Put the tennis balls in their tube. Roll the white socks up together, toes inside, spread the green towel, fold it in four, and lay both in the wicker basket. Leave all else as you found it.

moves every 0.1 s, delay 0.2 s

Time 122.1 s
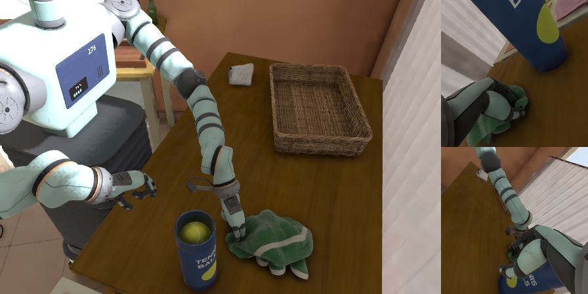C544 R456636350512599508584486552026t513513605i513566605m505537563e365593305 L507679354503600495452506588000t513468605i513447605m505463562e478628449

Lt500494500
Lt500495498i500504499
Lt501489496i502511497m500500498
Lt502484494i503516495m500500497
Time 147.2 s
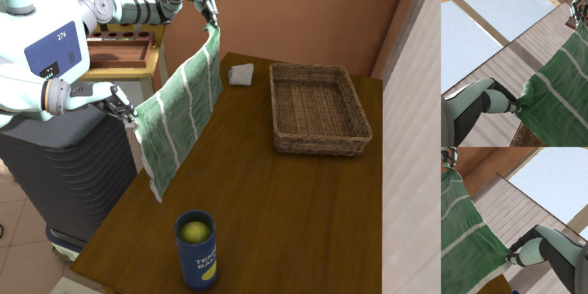C544 R454596372557582509581443513000t512533605i515547607m505538552e356603323 L493597479536582455448558563000t512461605i513447606m505462552e442621565

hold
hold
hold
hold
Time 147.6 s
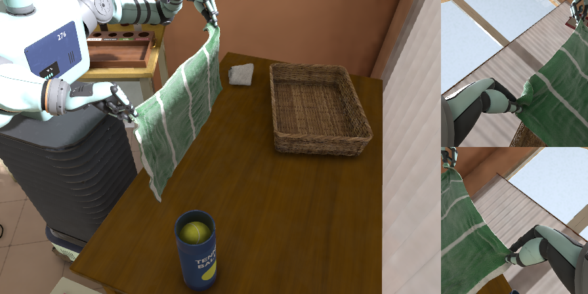C544 R454596372557582509581443513000t512533605i515547607m505538552e356603323 L493597479536582455448558563000t512461605i513447606m505462552e442621565

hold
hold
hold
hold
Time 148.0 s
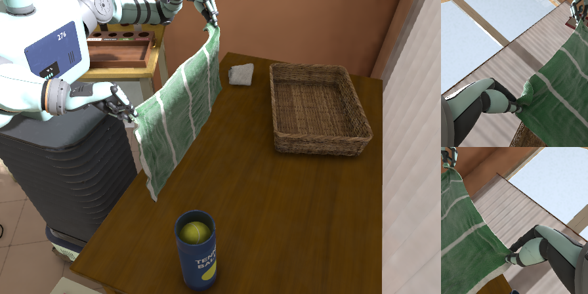C544 R454596372557582509581443513000t512533605i515547607m505538552e356603323 L493597479536582455448558563000t512461605i513447606m505462552e442621565

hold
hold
R510500495 L509502495
R522502489 L522506489
R535505482 L534510483
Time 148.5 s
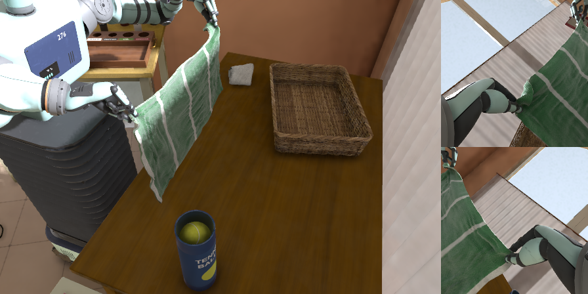C544 R454596372557582509581443513000t512533605i515547607m505538552e356603323 L493597479536582455448558563000t512461605i513447606m505462552e442621565

R543506478 L543512479e523511469
R546506476 L546513477e524512463
R547506476 L546513477e522509463
R546506476500499499500 L545513477e521506462
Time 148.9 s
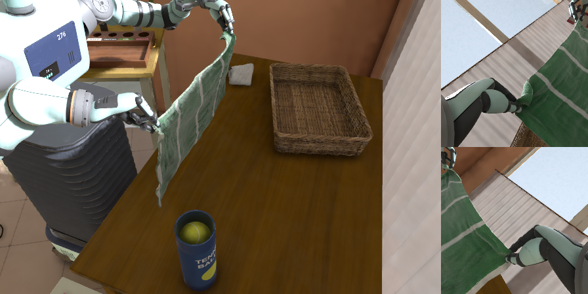C544 R468599365556582509581443513000t512533605i515547607m505538552e366607325 L508601472536582455448557563000t512461605i513447606m505462552e450623556

R545507477 L544514477500499499500e519505462
R541512479 L541519479e514505464
R533519482 L533526483e508508470
R513529491499501500500 L514533492e498515485
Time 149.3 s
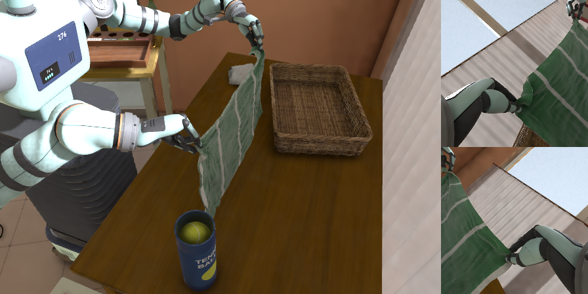C544 R489603355556582511581443514000t512533605i515547607m505538552e381611329 L528608461536582456447557563000t512461605i513447606m505462552e459626540

R493536501499501501500 L494538502502499500500e488521500
R477533509499500503500 L479533508503500502500
R468530512499500505500 L471526511504500503500
R465529513499500506500 L469524511505500504500
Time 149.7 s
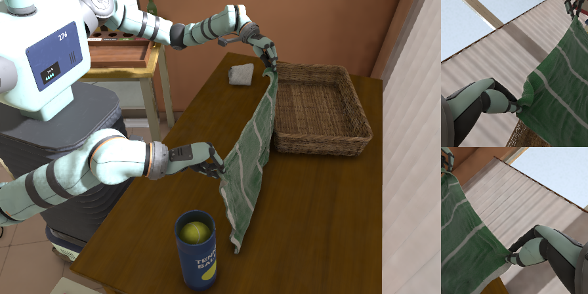C544 R497616351555583510582444514000t512533605i515547607m505538552e385617332 L536623457536583457447556564000t512461605i513447606m505462552e458632534

R465528513499500507500 L469524511505500505500
R466528513499500507500e475510497 L470524511505500505500
R465527513499500507500e475510498 L470524511505500504500
R465527513499500507500 L469522511505500504500
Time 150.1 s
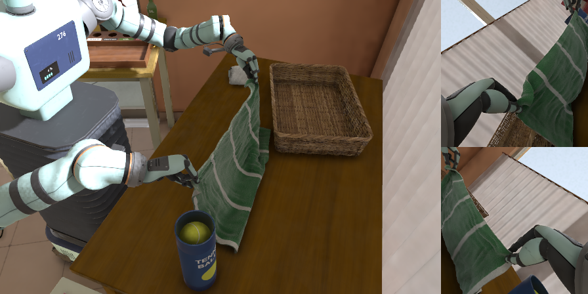C544 R482629356548587508586451515000t512533605i515547607m505538552e373621330 L523634462531587463444549567000t512461605i513447606m505462552e450637542

R465526513499499507500 L469521511506500505500
R465526513499499508500 L469521511506500506500
R466526513499500509500 L469521511506500506500e484505512
R467526513499500509500 L469520511507501506500
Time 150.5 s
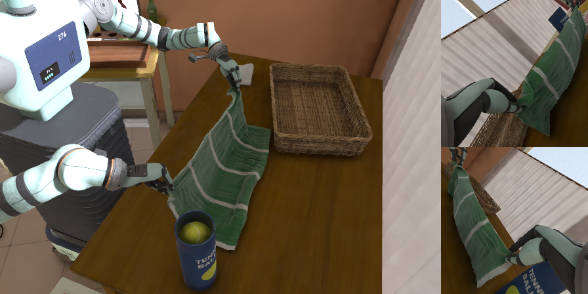C544 R467642361539592506590460516000t512533605i515547607m505538552e361625329 L509645467526592470441540570000t512462605i513448606m505462552e442641550

R467525513498500509500 L469519510507501506500
R466525513498500510500 L469519510507500506500
R466525513499500510500 L469519511507500506500
R467524513499500510500 L470518511507500507500
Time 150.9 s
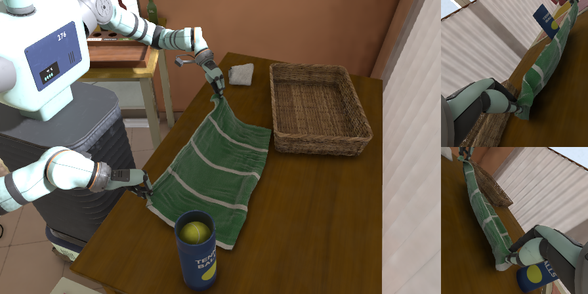C544 R452654367527596504595472516000t512533605i515546607m505538552e352626329 L496655472518596479439528574000t512462605i513448606m505462552e435642556

R468524512498499509500 L471519510507500507500e489500508
R474525510498499509500 L477521508508500506500e491502503
R481524508499500509500 L484521506507500506500e496502500
R489521505499500509500 L492520503506500506500e501503497
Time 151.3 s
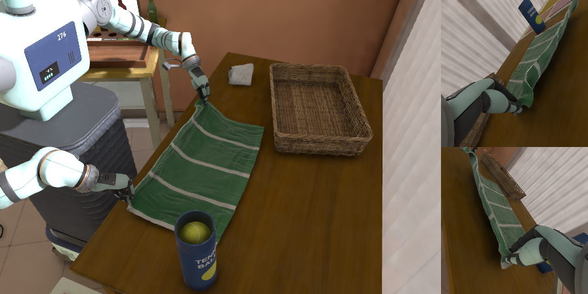C544 R437666372514599502598486517000t512532606i515546606m505538552e344627330 L482664477509599489436514576000t512462605i513448606m505462552e428642561

R495516503499500507500 L497518501506500505500
R498508501499500504500 L499510499
hold
hold
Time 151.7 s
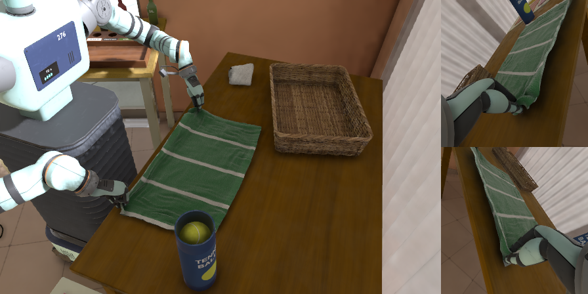C544 R432675375501600500599498517000t512532606i515546606m505538552e345630332 L478674479501600499436501577000t512462605i513448606m505462552e428643560

L499498501
hold
Rt502516494i501484493m500500501 Lt502485495i503515495m500501501
Rt501504498i499496498m500499504 Lt501499499i501505498m500501504
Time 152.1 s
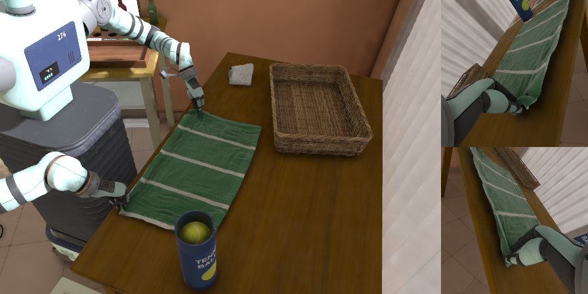C544 R431676375500600500599500517000t512532606i515546606m505538552e345630332 L478674478500600500436500577000t512462605i513448606m505462552e428644560

Rt500489499i497511499m500499507 Lt501513500i500493499m500501507
Rt500483499i497517499m500501506 Lt500521500i499488499m500501505
Rt501482499i498519499m500500503 Lt500523498i499487500
Rt500490500i499511500m500500502 Lt500514498i500492500m500500502
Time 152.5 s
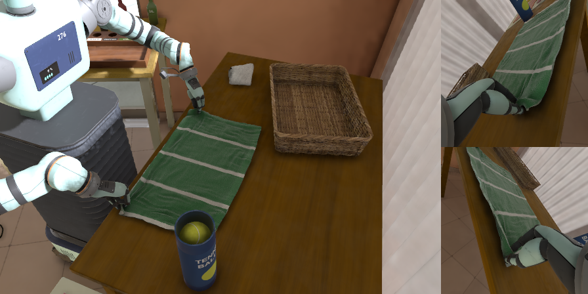C544 R431676375500600500599500517000t512531605i515547606m505537556e345630332 L478674478500600500436500577000t513465606i513447605m505463556e428644560

Ri500503500m500500502 Lt500505499i500498500m500500504
Rm500499503
R497496501i500499500 L497496501
R493491503 L494491502
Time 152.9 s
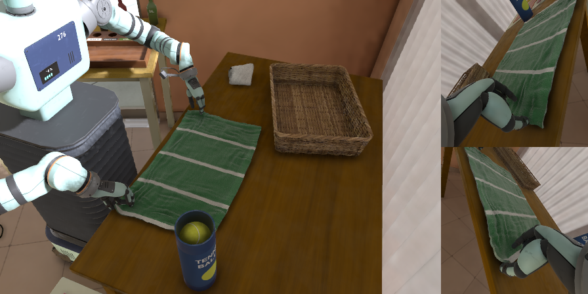C544 R431676375500600500599500517024t513515605i513564605m505537560e345630332 L478674478500600500436500577024t513485604i513436605m505463560e428644560

R494484502 L494484502
R500476500 L499476500
R505474498 L505474499
R507477498 L507477498
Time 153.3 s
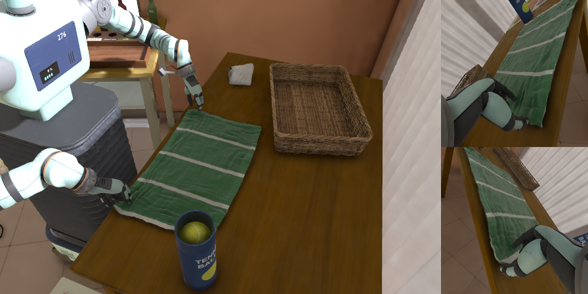C544 R430673375500600500599500517023t513514605i513564605m505536562e344627331 L476671479500600500436500577023t513485604i513436605m505463562e429642561

R505484498 L505484498
R501492500 L501492500
hold
hold
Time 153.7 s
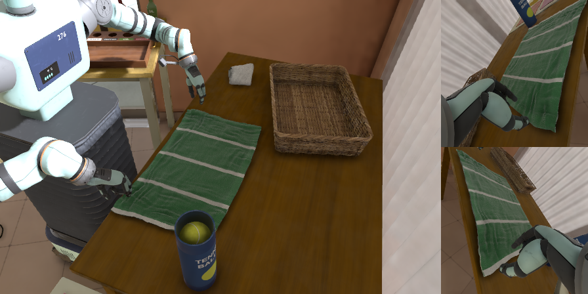C544 R432664374500600500599500517023t513514605i513564605m505536562e348622328 L479662478500600500436500577023t513485604i513436605m505463562e435636561

hold
R510500498500502500500 L509500494
R523501495500505501500 L519502488500501501500
R535503491500508501500e531518507 L529504482e520508474
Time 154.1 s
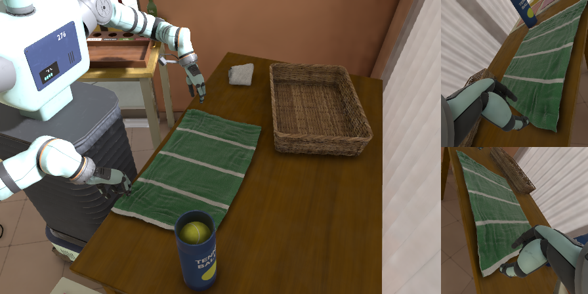C544 R432663374500600500599500517023t513514605i513564605m505536562e348621328 L478661478500600500436500577023t513485604i513436605m505463562e435636561

R544504489500510501500e536519511 L536506477501501500500e523509467
R548504489500510501500 L539506475e525505464
R548504489500511500500 L540505475501500500500e524502462
R548504489500511500500 L540505475e523501461
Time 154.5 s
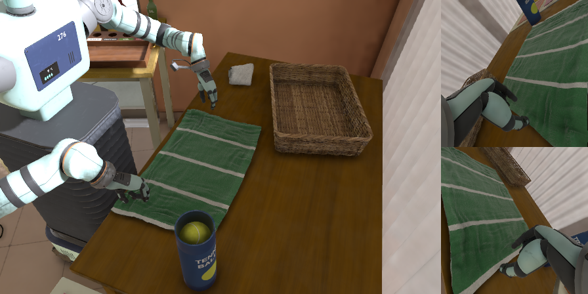C544 R447665371498600500600502506023t513514605i513564605m505536562e361628331 L491664471499600501437498577023t513485604i513436605m505463562e443639551

R548503488500511500500 L540505474500501500500e522498460
R548504488499511500500 L540506474501501500500e521496458
R548504488499511500500 L540506474
R548505489499511500500 L539506475
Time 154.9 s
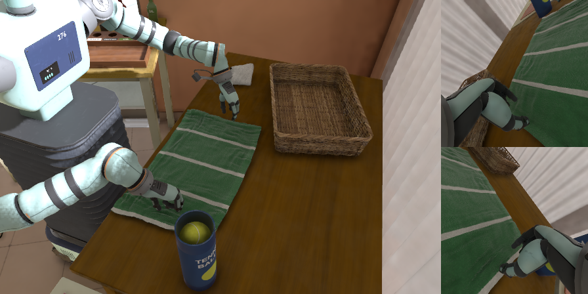C544 R468668366496600502599504490023t513514605i513564605m505536562e379632337 L509667459497600502438496578023t513485604i513436605m505463562e453638534

R545506489499510500500 L536507477500500500500
R533511492499508500500 L526512483
R520517495500505499500 L515517490501500499500
R509519498500503499500 L507519496
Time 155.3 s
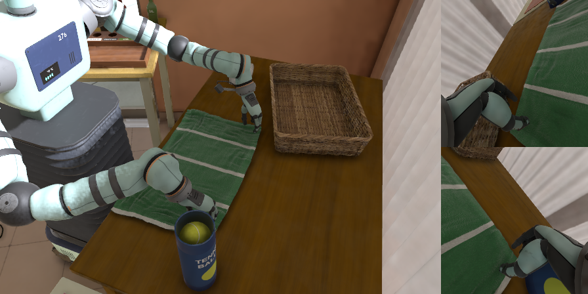C544 R489671360494600502597506475023t513514605i513564605m505536562e397631347 L526671448496600504438494578023t513485604i513436605m505463562e461634516

R502516499499501499500 L501517499
R499509500 L499509501
hold
Rt500501500
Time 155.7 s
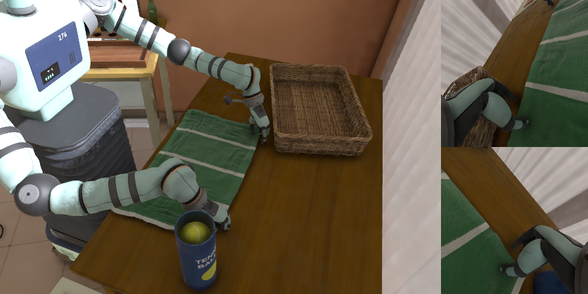C544 R495679359494600502595506470023t513514605i513564605m505536562e402633352 L531679445496600505438494578023t513485604i513436605m505463562e462633508

R499502500 L499501501500500500500
hold
Rt500504499i500497500 L499501501t500497500i500502500
Rt500506500i500495500 Lt500494500i500504500
hold
Rt500505500i500495500 Lt500495500i500505500
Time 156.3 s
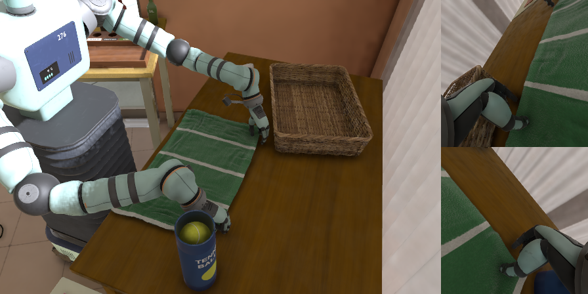C544 R495679359495600501595505470022t512515605i513564605m505536562e401633352 L530679445497600504438495578023t513485604i513436605m505463562e462634508

Rt500505500i500494500 Lt500496500
Rt500506500i500494500 Lt500496500i500505500
Ri500493500 Lt500496500i500505500
Rt501506500i501493500 Lt500495500i500505500
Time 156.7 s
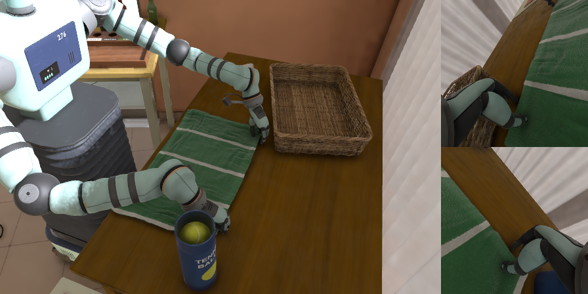C544 R495679359496600501595505470016t512520605i512561606m505536562e402633352 L530679445497600504438495578016t513480605i512439605m505463562e462634508

Rt501506499i501492499 Lt500495500i500506500
Rt500507499i501491499 Lt500495500i500506500
Lt500494500i501506500
Rt500503500i501494500 Lt500494500i501506500
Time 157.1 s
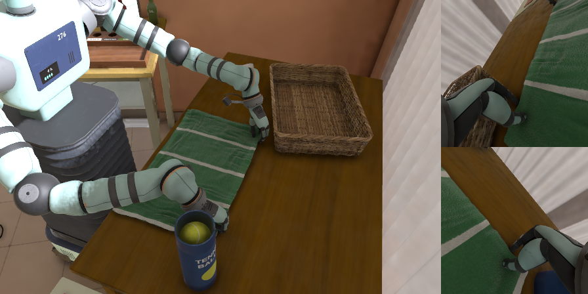C544 R495679359495600501595505470008t513525605i513555606m505536562e402633352 L530679445497600504438495578010t512476605i512444606m505463562e462634508

Rt501500500i500494500 Lt500493500i501506500
Ri501494500 Lt500498499i500506500
Ri501492499 Li500507500
Ri501492499 Li501507499
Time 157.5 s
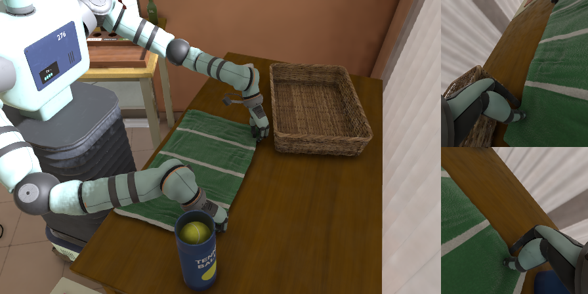C544 R495679359495600502595505470005t512526605i513550606m505536562e402633352 L530679445497600504438495578004t512473606i513451606m505463562e462633508

Ri501492498 Li501507498
Rt501505499i501494498 Li501506498
Rt501511497i502490496m500500498 Lt500496499i500502499
Rt502516495i503485494m500500497 Lt501491498i501506498m500500499
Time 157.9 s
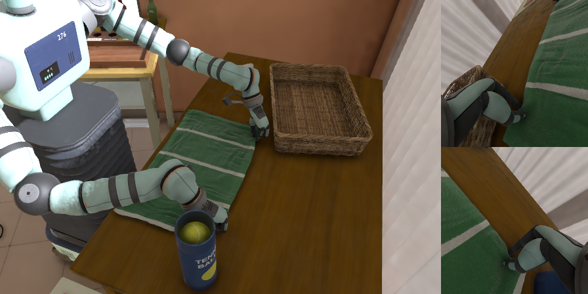C544 R495679359495600502595505470004t512525605i514546606m505536562e402633352 L530679445497600504438495578002t512474605i514458605m505463562e462633508

Rt502516495i503485494 Lt501486496i502511496m500500497
Rm500500497 Lt502485495i503513494
Rm500500497 Lm500500497
Lt501485495i502512494m500500497
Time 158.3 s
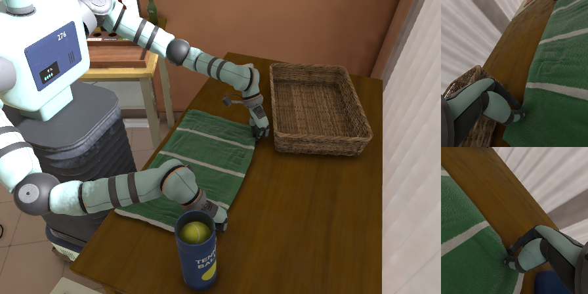C544 R495679359495600502595505470000t512527604i515542605m505536560e402633352 L530679445497600504438495578000t513472604i514459605m505463560e462634508

Rm500500497
Lm500500497
Rm500500497
R498500500 L498499501m500500498
